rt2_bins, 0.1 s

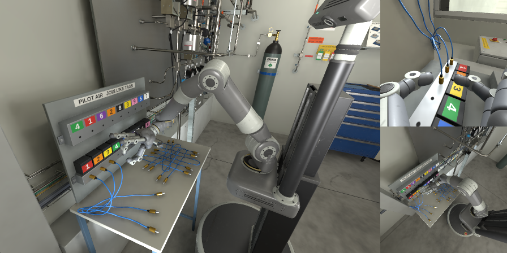R 601 298 867, 13 93 -35, -4 35 93, 38, tips 0 -32 159, 30 124 158, 0 30 160, -30 124 157. Camera 97 750 1353, 36 -82 -45, -90 -43 6

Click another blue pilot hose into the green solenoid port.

0 117 121 131 112 125 134 193 128 128 128 128 128 128 128 128 128 128 128 128
